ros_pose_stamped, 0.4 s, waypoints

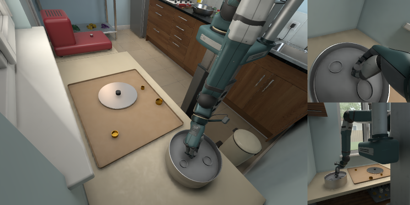R 468 352 75, -9 32 -94, 97 24 -1, 10, tips 15 28 124, 16 62 126, 7 43 71. Base. Camera 815 434 626, -46 -53 -71, -83 54 14
pose: {position: {x: 0.4681, y: 0.3524, z: 0.0751}, orientation: {x: -0.609, y: -0.775, z: -0.098, w: 0.134}}
gripper: {position: 0.0102}
thumb: {thumb_x: 0.0149, thumb_y: 0.0277, thumb_z: 0.1244}
index: {index_x: 0.0157, index_y: 0.0624, index_z: 0.1256}
middle: {middle_x: 0.0065, middle_y: 0.0433, middle_z: 0.0713}
base: {forward: 0.0000, left: 0.0000, turn_left: 0.000}

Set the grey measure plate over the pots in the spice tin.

pose: {position: {x: 0.4683, y: 0.3526, z: 0.0756}, orientation: {x: -0.609, y: -0.776, z: -0.098, w: 0.135}}
gripper: {position: 0.0000}
thumb: {thumb_x: 0.0170, thumb_y: 0.0479, thumb_z: 0.1181}
index: {index_x: 0.0187, index_y: 0.0423, index_z: 0.1184}
middle: {middle_x: 0.0065, middle_y: 0.0437, middle_z: 0.0721}
